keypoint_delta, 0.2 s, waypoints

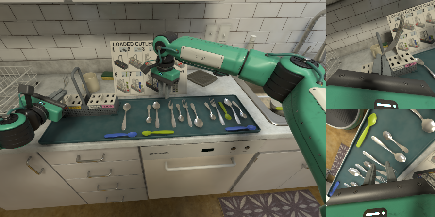R 4 383 527, -2 100 -1, -76 -1 65, 25. L -377 329 462, 5 12 99, 90 43 -9, 2. Base. Head -3 41. Camera 1447, 0 66 75, 100 0 0

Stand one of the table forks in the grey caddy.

R517531500511501513496501489 L457490521485512499490523496 B500500500
